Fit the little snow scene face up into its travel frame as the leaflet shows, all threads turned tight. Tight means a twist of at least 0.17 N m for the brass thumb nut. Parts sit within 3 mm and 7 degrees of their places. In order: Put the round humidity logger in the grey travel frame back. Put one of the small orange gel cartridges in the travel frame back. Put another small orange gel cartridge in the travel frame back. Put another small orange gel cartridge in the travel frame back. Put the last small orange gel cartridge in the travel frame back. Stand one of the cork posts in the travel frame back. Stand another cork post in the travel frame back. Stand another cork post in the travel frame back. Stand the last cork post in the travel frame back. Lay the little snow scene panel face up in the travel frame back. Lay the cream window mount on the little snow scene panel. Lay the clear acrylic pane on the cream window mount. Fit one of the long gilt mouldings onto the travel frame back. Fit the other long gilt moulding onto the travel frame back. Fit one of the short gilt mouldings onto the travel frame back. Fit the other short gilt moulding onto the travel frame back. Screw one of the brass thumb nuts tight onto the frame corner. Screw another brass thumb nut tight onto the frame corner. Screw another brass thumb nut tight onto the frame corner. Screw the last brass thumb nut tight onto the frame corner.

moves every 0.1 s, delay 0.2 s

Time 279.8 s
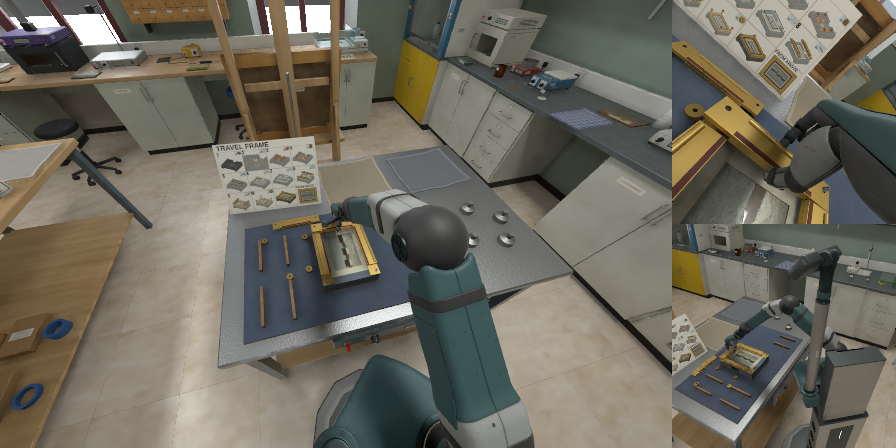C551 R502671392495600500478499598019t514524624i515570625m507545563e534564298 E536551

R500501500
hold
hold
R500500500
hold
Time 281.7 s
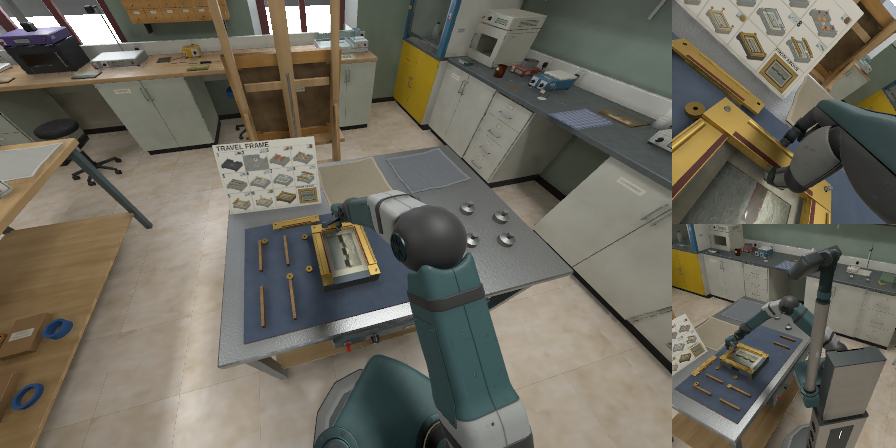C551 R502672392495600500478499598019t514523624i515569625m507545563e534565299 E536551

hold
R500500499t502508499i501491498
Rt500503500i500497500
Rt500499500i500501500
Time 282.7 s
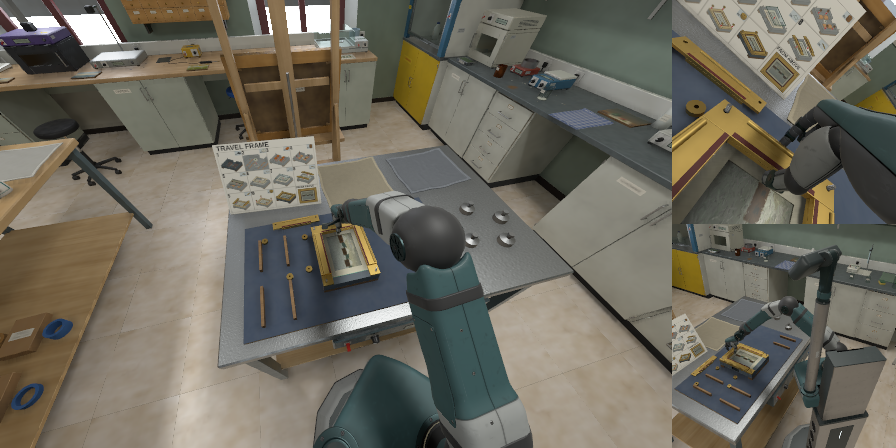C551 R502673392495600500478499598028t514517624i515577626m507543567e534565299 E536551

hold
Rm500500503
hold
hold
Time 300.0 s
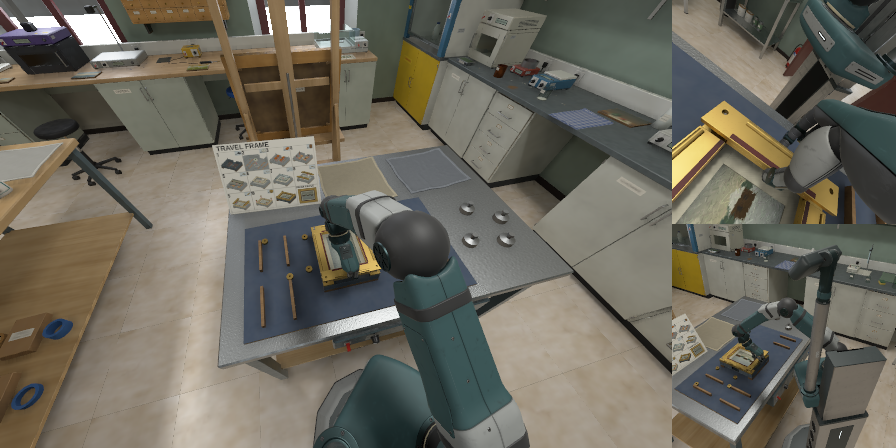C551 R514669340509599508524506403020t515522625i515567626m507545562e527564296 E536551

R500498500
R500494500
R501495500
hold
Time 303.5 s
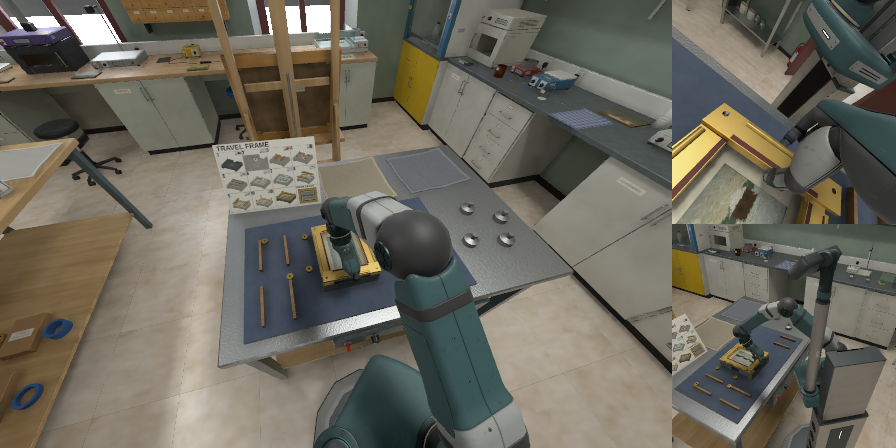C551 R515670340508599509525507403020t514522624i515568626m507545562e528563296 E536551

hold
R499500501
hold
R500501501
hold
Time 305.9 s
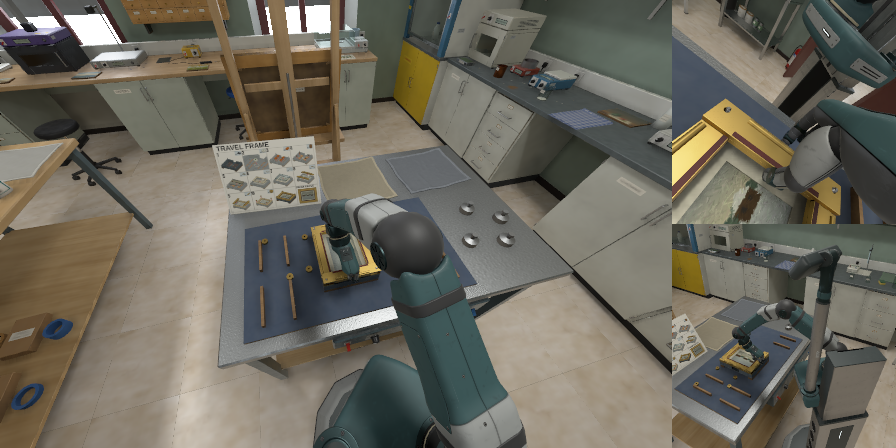C551 R515673340509599507524504403019t515522624i515568626m507545562e527566298 E536551

Rt500499500i500501500
Rt500497500i500503500
Rt500495500i500504500
Rt500493500i500508500m500499505
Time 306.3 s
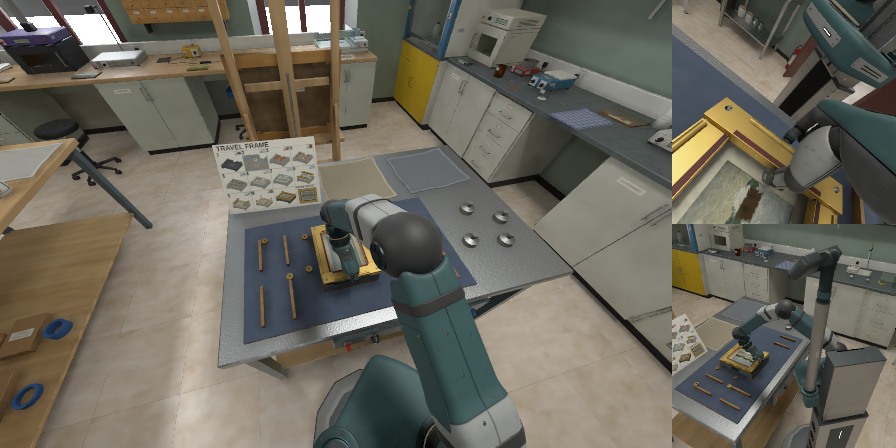C551 R515673340509599507524504403022t515521625i515571626m507545562e527567298 E536551

Rt500497500i500506500m500498507
Ri500503500m500499508
Rm499500506
Rm499500504
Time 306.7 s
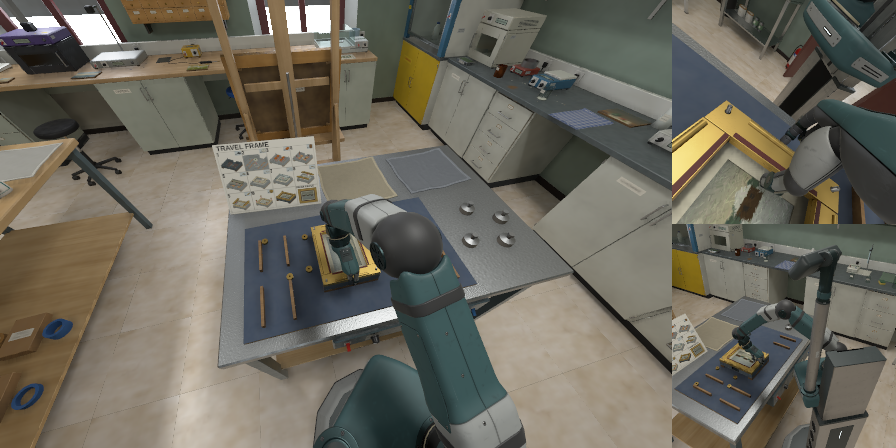C551 R515673340509599507524504403029t515516624i515578626m507543569e527567298 E536551

Ri500499500m500500503
hold
hold
R500498500
R500496500
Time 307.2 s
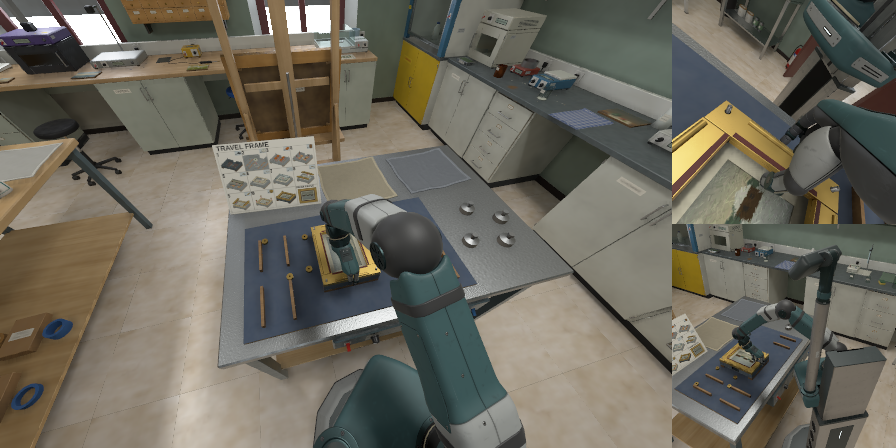C551 R515673340509599507524504403029t515516624i515577626m506543574e527567298 E536551

R500496500
hold
hold
hold
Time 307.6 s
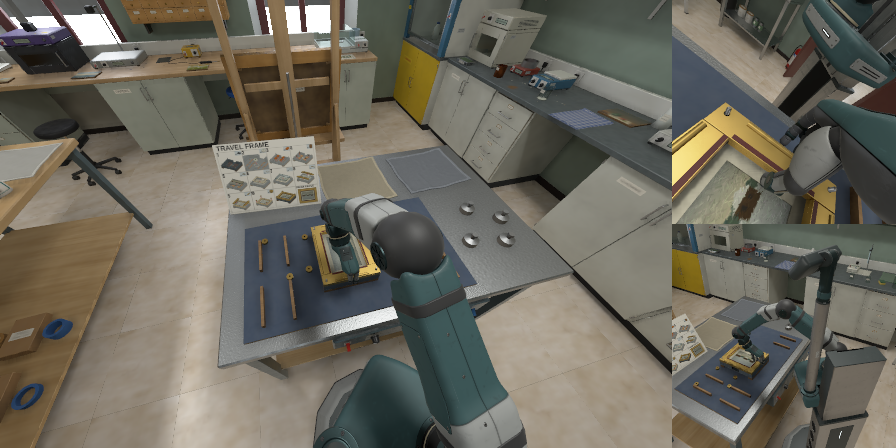C551 R515672340509599507524504403029t515516624i515577626m507543574e527566298 E536551

Ri501501500m500500501
Rt500494501i502509501m499501512
Rt500483501i505519501m498514535
Rt500476499i505523499m499537546
Rt500478497i506519497m501557535
Ri505510498m501547516
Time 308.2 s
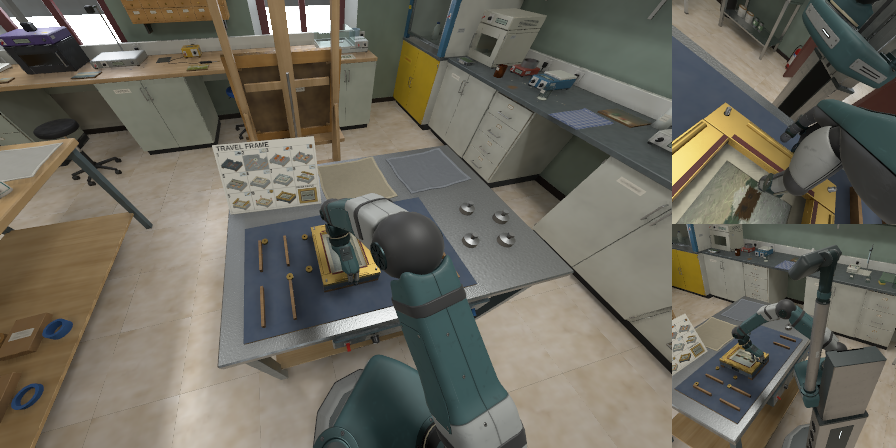C551 R515672340509599507524504403050t515505626i518592627m505549601e527566298 E536551

Rm502543509
Rm502547505
Rm501516498
Rm500502500
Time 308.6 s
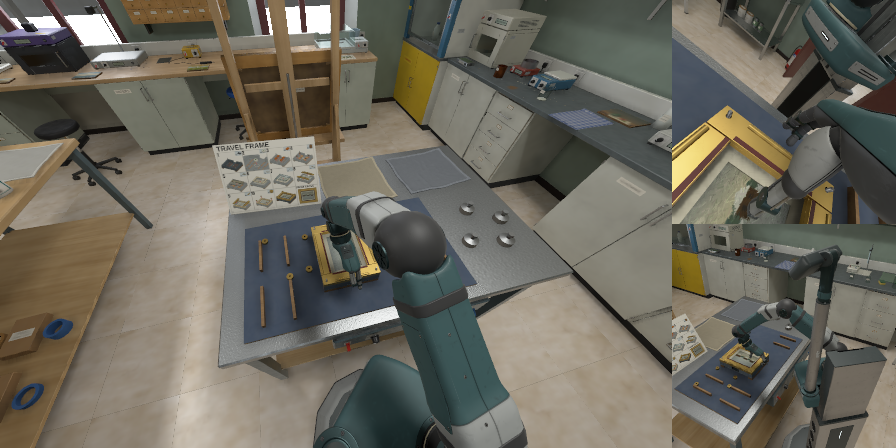C551 R515672341509599506524504403096t515488623i524605624m506600626e527566298 E536551

hold
R500500500m500496500
Rm500498500
hold
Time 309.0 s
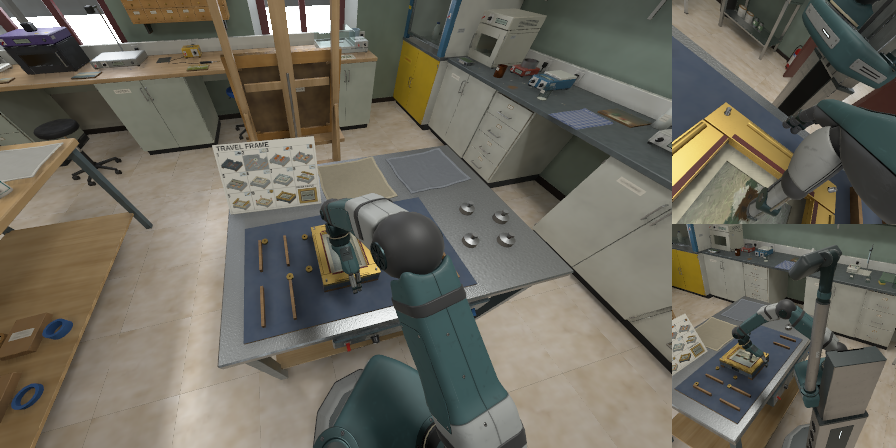C551 R515672340509599507524504403096t515487623i524606624m507607625e527566298 E536551

hold
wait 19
R498478502503503498500t500516502i500487501m500490500
R494459505507508496500t500518502i500484501m500487500
R487465510513516493500t500516501i500487500m500488500
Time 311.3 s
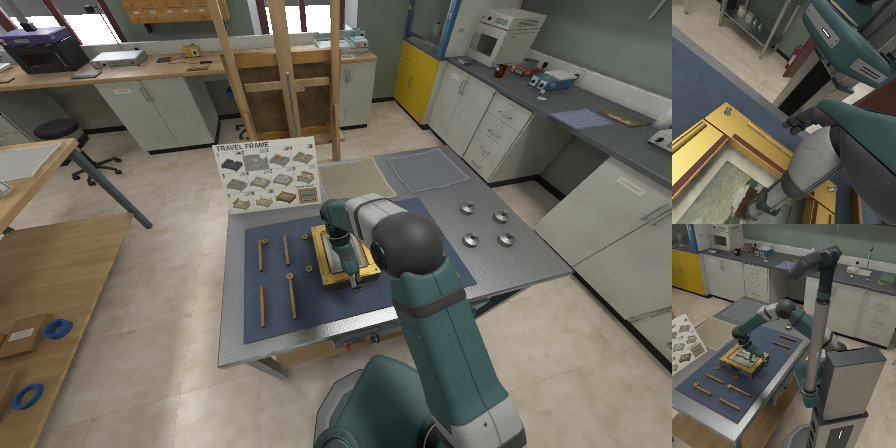C551 R514666341511599510521507402088t515496624i524597625m507601625e527564296 E536551

R481484515518523491500t500511500i500488500m500488500
R478496519520527492500t500512500i500487500m500488500
R479501519520529494500t500513500i500487500m500488500
R480502518519530496500i500495500m500488500
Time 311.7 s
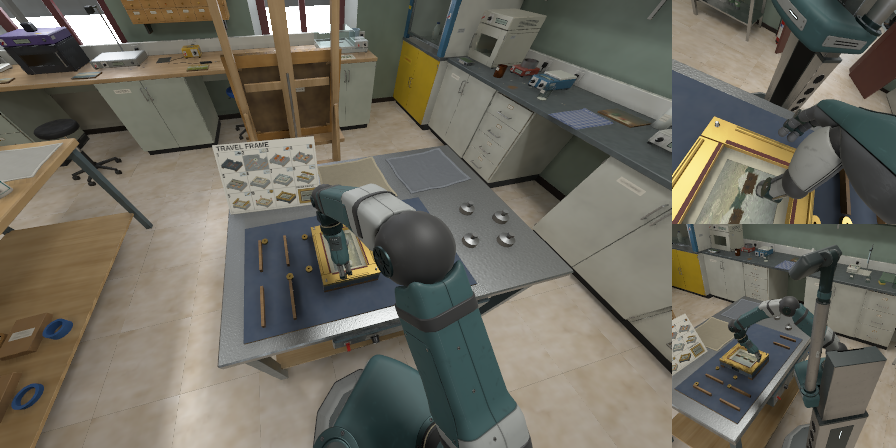C551 R508659347527593526494528404059t515510625i524582625m506587625e526560292 E536551

R481503518518531498500t500502500i500496500m500495500
R481503519517532499500t500502500m500495500
R481502520516533501500m500499500
R481502520516533503500t501506499i499497500m500497500
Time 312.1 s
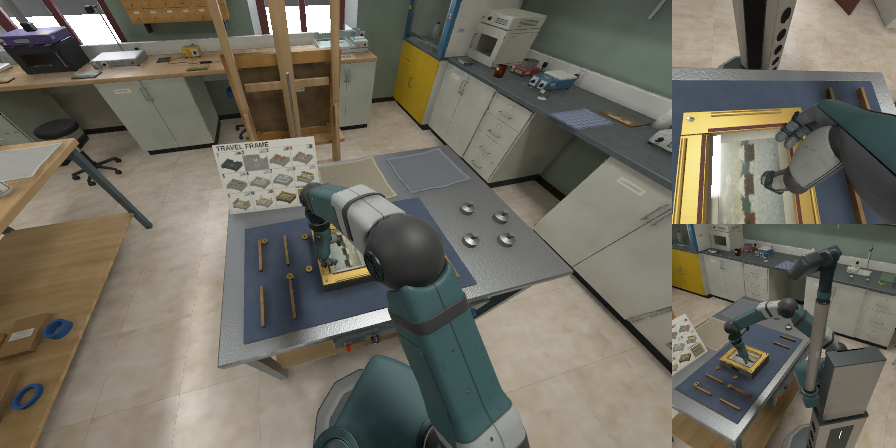C551 R500660355545583532456552427043t515518625i524575625m506577625e523561292 E536551

R482502520515533505500t500502500i500499500m500499500
R482501520513533506500t500499500m500499500
R482501520512533508500t500498500
R482501520512533509500
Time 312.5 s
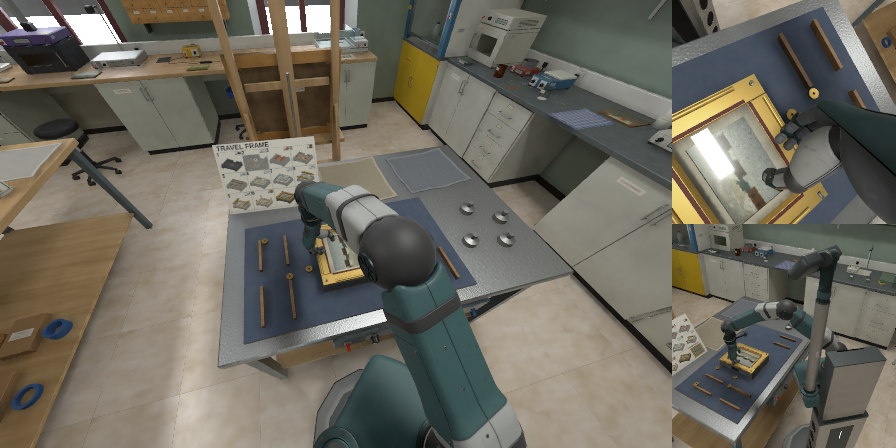C551 R492661364555580524426560469038t515521624i524573625m506574625e521563293 E536551

R483501519511533511500
R484501520510532512500
R484501520509532514500
R484501519508532515500
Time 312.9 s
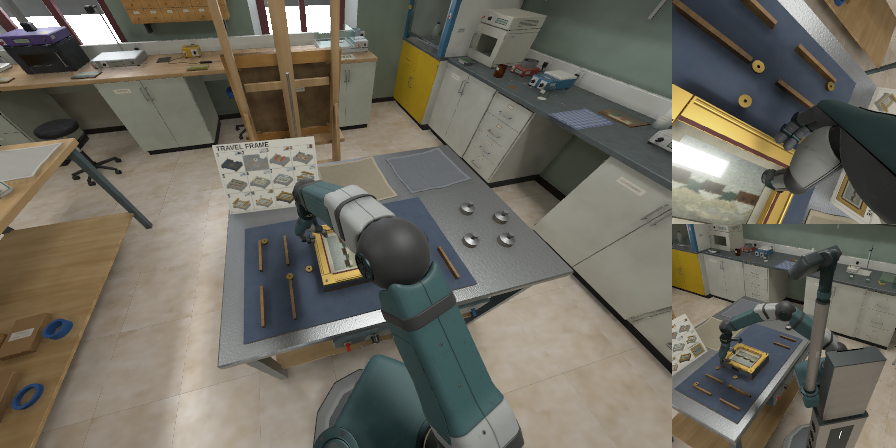C551 R483661373550586509415547524039t515520624i524573625m506574625e521565294 E536551

R485501518508532516500
R485501518507531518500
R486501519506530519500
R486505519505529520500
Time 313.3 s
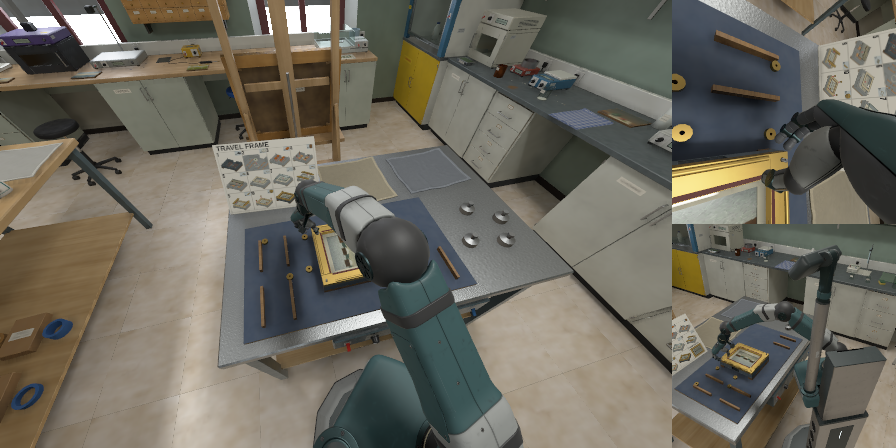C551 R477662380532595500425525561039t515520624i524573625m506574625e521566295 E536551

R487512517505527521500
R490523512504521517500
R495531507502513511500
R498535503501506505500
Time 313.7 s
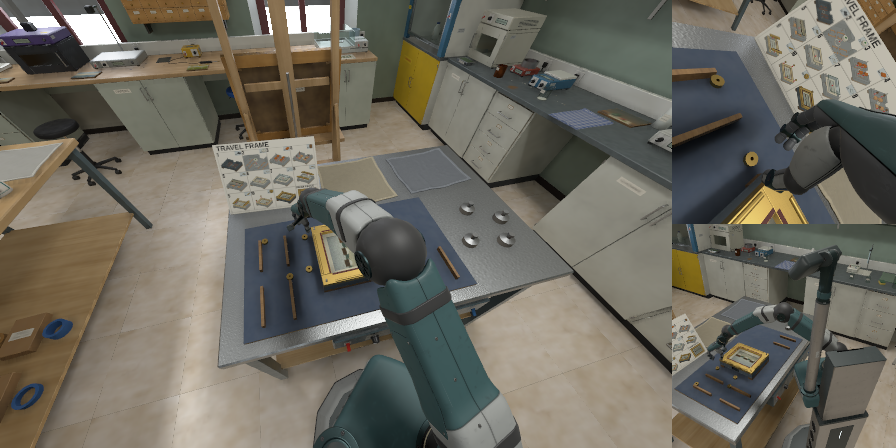C551 R470669387503600500451502587039t515520624i524573625m506574625e520569297 E536551

R500533501
R500521500
hold
hold
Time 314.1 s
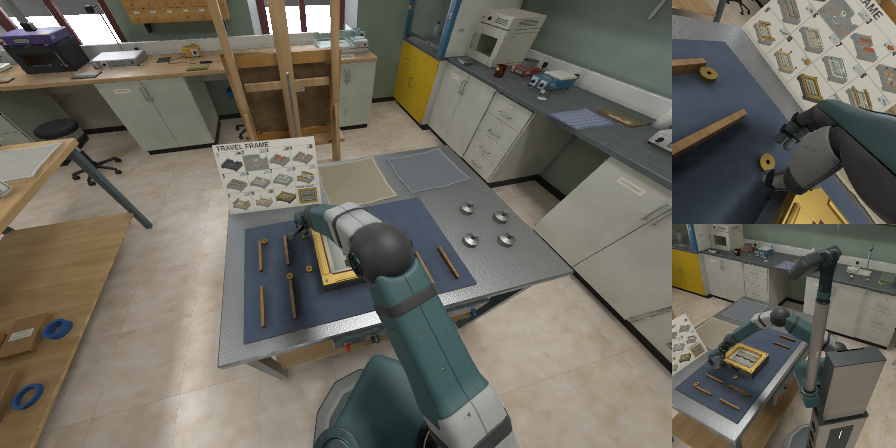C551 R469680388500600500454500589039t515520624i524573625m506574625e519576300 E536551

hold
hold
R500507500
R500513500
R500513501
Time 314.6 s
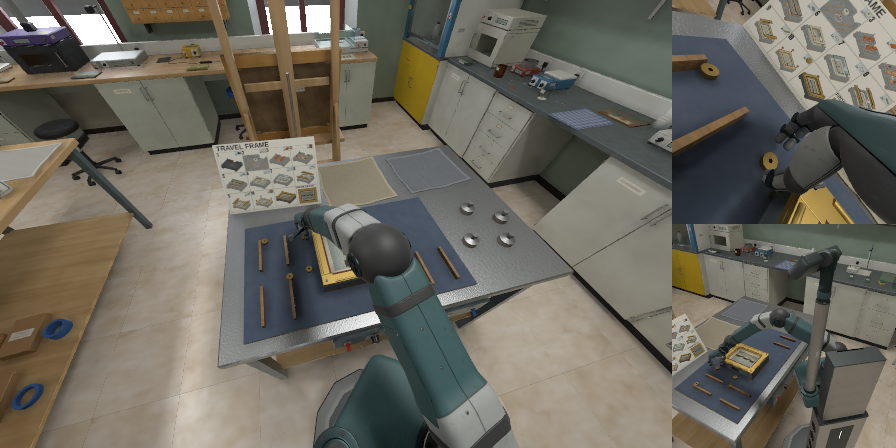C551 R469681388500600500454500589039t515520624i524573625m506574625e519577301 E536551

R500510501
R501506500
hold
R500500499
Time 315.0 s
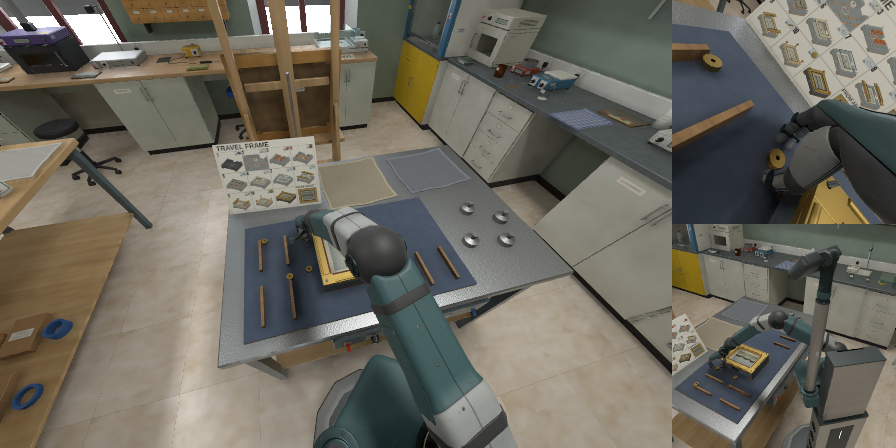C551 R469686388500600500454500589039t515520624i524573625m506574625e518580302 E536551

Rt500505500i500495500m500495500
hold
Ri500495500m500495500
Rt500504500i500495500m500495500
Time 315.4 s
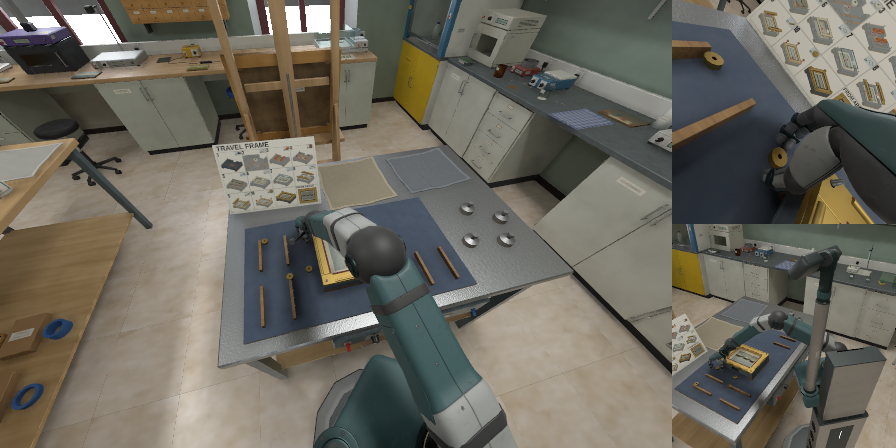C551 R469686388500600500454500589031t515523624i524569625m506570625e518580302 E536551

Rt500504500i500495500m500495500
Rt500504500i500495500m500495500
Rt500504500i500495500m500495500
Rt500505500i500495500m500495500
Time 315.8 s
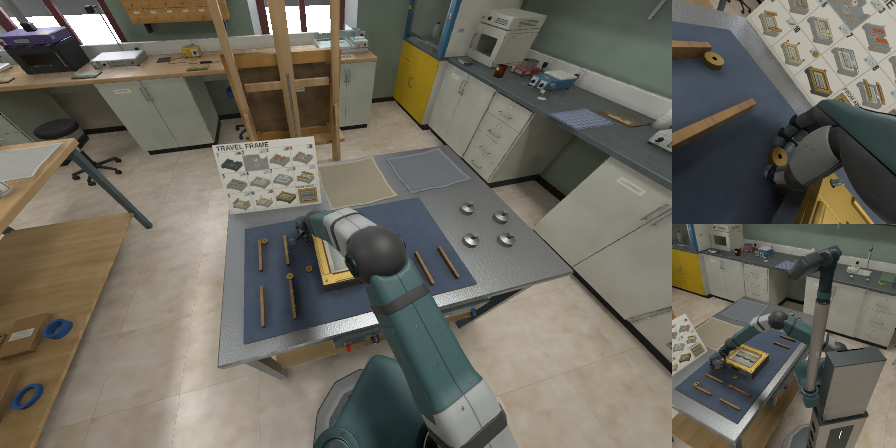C551 R469686388500600500454500589022t515527624i524563625m506564625e518579302 E536551

Rt500502500i500495500m500495500
Rt500504499i499499499m500499499
Rt500508498i499498499m500498498
Rt501512497i499497499m500497498
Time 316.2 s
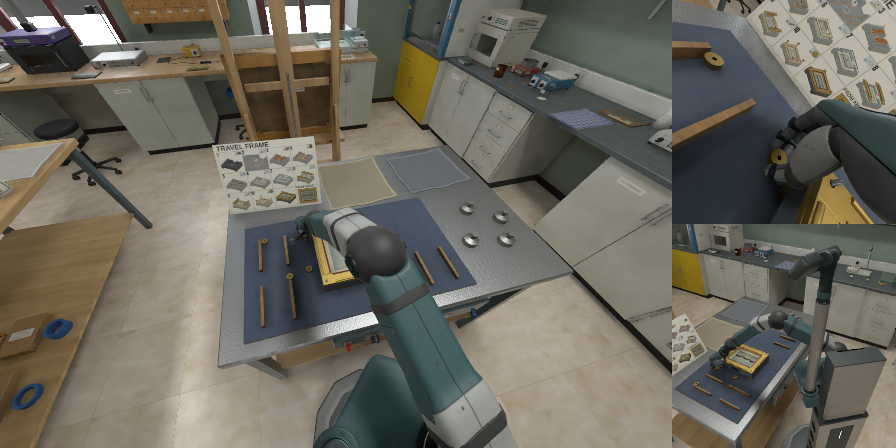C551 R469686388500600500454500589019t515527625i524560626m506561626e518579302 E536551

Ri499496499m500496498
Rt501511497i499494498m500494498
hold
hold
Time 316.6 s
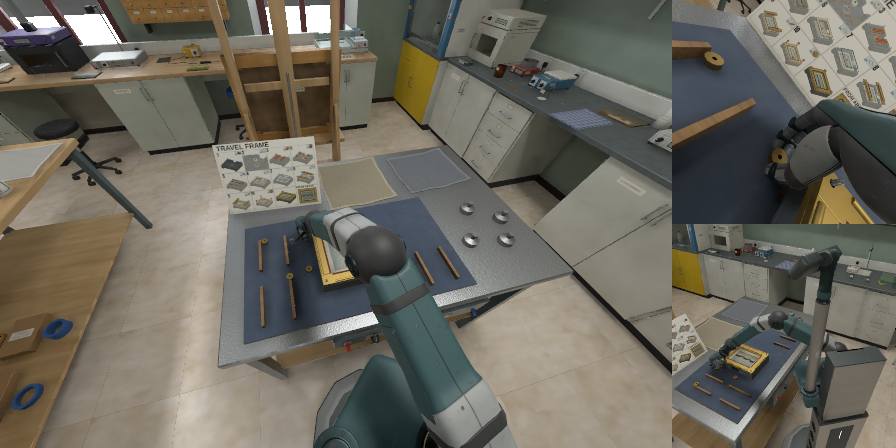C551 R469686388500600500454500589018t515528624i524561625m507562625e518579302 E536551

R500477500
R502455501
R509446502500501500500
R519453503500503500500
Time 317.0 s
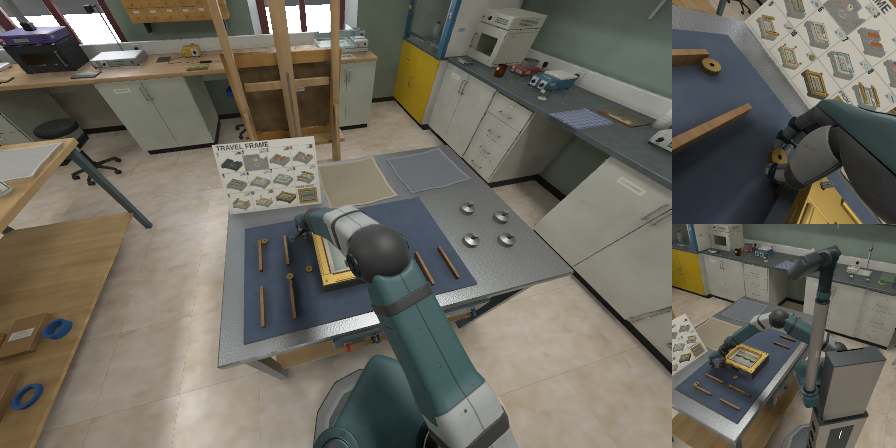C551 R469677388500600500454500589018t515528624i524560625m507562625e520574299 E536551

R533467506499506500500
R545481509499508500500
R552490510500509500500
R554493511500509500500
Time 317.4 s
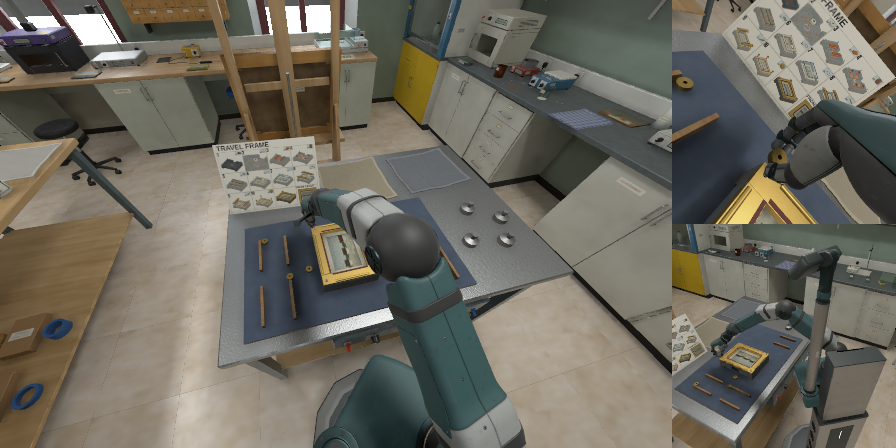C551 R482662391500600500461500592018t515528624i524560625m507562625e527564296 E536551

R555493511500510500500
R555493511500510500500
R555493511500510500500
R552496510500510500500
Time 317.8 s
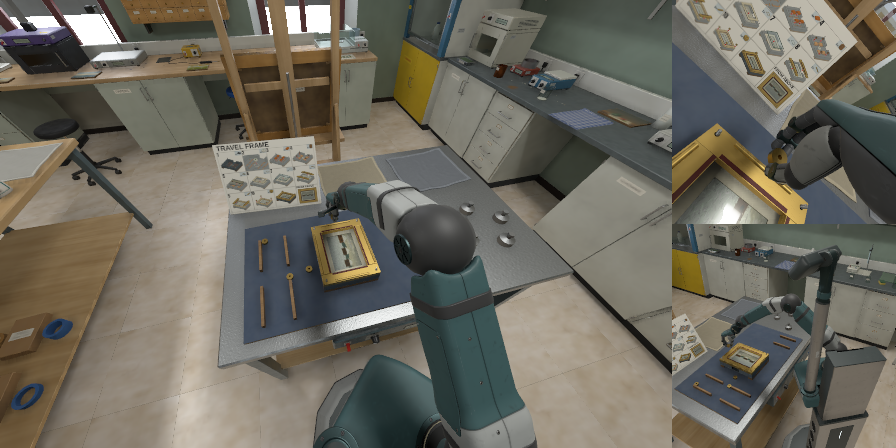C551 R505659395499600500475500597018t515528624i524560625m507562625e536560296 E536551

R541508508500507500500
R528518505500505500500
R515515503
hold
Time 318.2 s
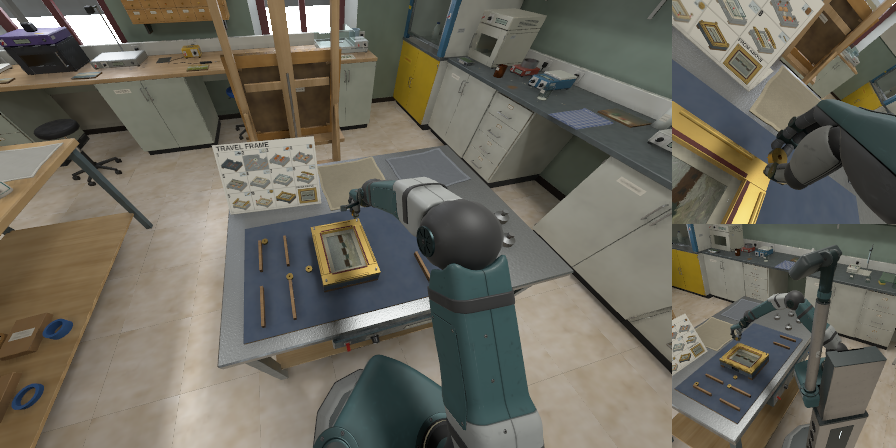C551 R522663398498600500486500599018t515528624i524560625m507562625e543560298 E536551

hold
hold
R499505500500499499500
R498510500
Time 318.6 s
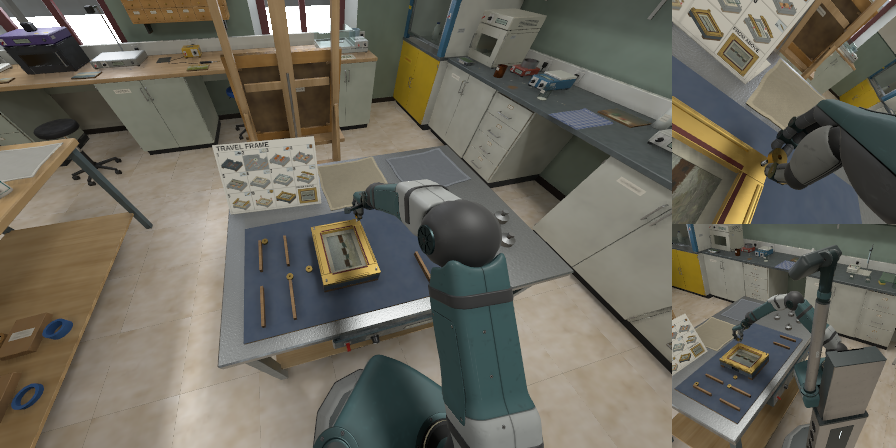C551 R523663399498600500486500599018t515528624i524560625m507562625e543561298 E536551

R498510500
R500508500
R500506500
R500505500
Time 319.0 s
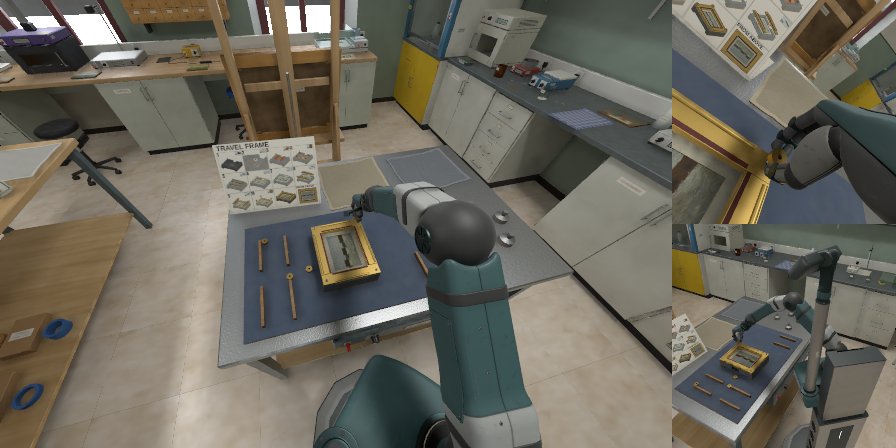C551 R523667399499600500485500599018t515528624i524561625m507562625e543563300 E536551

R500503500
hold
hold
R500500499501499500500t500508498i500496499m499496499
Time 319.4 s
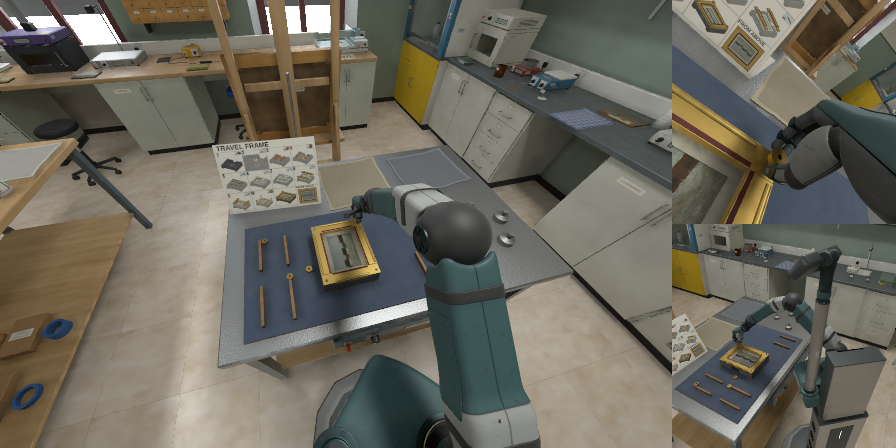C551 R523668399499600500485500599018t515528624i524561625m507562625e543564301 E536551

R500500499503499500500t500503500i500499500m500499500
R501497499506500501500t500499500i500501500m500501500
R501495499509500501500t500497500i499503500m500503500
R500493501511499501500t500495500i499505500m500505500
R499493502511499501500t500490500i500513500m500511500
